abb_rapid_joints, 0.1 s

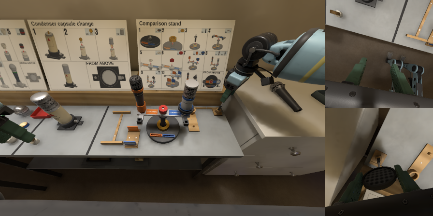R joints 134 44 -102 83 -81 86 -3, 594 -292 126, 1 1 -100, -66 75 1, 67. L joints 144 86 -86 134 -71 107 -126, 334 374 211, 0 1 -100, 5 -100 0, 52. Torso joints 325. Base. Head 1 49. Camera 218 1 463, 66 1 -75, 2 -100 0
T_ROB_R: MoveAbsJ [134.2,44.0,-102.0,83.4,-80.8,86.4,-2.7], vmax, fine, tool0;
T_ROB_R: g_MoveTo 66.7;
T_ROB_L: MoveAbsJ [144.2,85.5,-86.2,133.7,-71.0,107.0,-126.1], vmax, fine, tool0;
T_ROB_L: g_MoveTo 52.1;
Set_torso [325.1];
Set_base [0.0,0.0,0.0];
Set_head [1.1,48.8];

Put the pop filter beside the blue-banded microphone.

T_ROB_R: MoveAbsJ [134.5,44.0,-101.8,83.3,-80.7,86.9,-2.8], vmax, fine, tool0;
T_ROB_R: g_MoveTo 57.1;
Set_base [0.0,0.2,0.0];
Set_head [1.2,48.7];
